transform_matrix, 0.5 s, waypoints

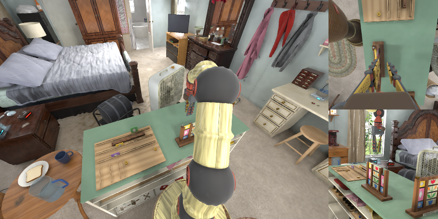R 435 -401 320, -1 -1 -100, 97 -26 0, 24. Base. Camera 40 135 953, 56 -45 -69, -63 -78 0
matrix: 0.260 0.965 -0.006 0.435 0.965 -0.260 -0.007 -0.401 -0.008 -0.004 -1.000 0.320; gripper: 0.024
base: 0.000 0.000 0.000

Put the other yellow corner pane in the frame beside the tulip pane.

matrix: 0.260 0.966 0.000 0.522 0.966 -0.260 -0.002 -0.236 -0.002 0.000 -1.000 0.238
